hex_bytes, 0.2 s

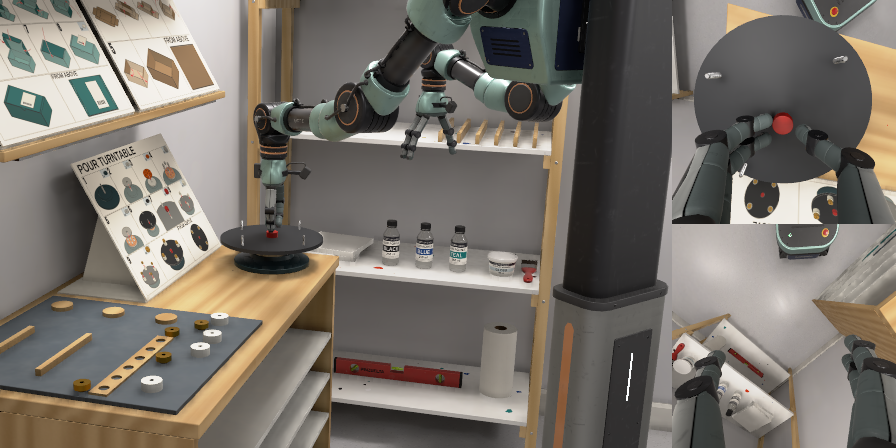R 243 369 2200, 0 100 0, -81 0 -58, 126, tips 0 -75 146, 12 74 147, -12 74 147. L -127 500 1951, 0 100 0, -6 0 -100, 25, tips 0 21 145, 12 -21 146, -12 -21 146. Base. Camera 595, 1 25 97, 100 -3 0

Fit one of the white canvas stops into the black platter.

8008008008008008000008008008008008008008008008007FF802777800800800BBF800800800800800800800800800800800800
